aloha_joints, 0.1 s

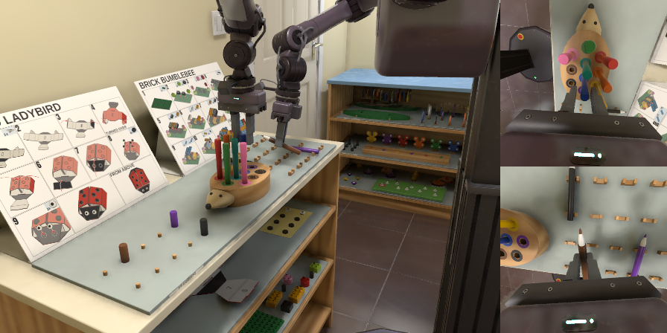R joints 69 62 -96 117 -62 -23 -39, 394 -215 84, 14 9 -99, -3 -100 -9, 13. L joints 97 3 -114 87 -67 8 73, 443 -38 146, 0 0 -100, 98 -20 0, 26. Torso joints 810. Base. Camera 108 920 468, 29 -88 -36, -95 -30 -3
[1.691, 0.046, -1.983, 1.520, -1.168, 0.137, 1.282, 0.24, 1.199, 1.077, -1.673, 2.045, -1.088, -0.407, -0.679, 0.11, 0.810, 0.000, 0.000, 0.000]

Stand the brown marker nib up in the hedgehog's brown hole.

[1.725, 0.066, -1.956, 1.548, -1.198, 0.158, 1.287, 0.24, 1.174, 1.151, -1.678, 2.149, -0.938, -0.533, -0.801, 0.00, 0.810, 0.000, 0.000, 0.000]
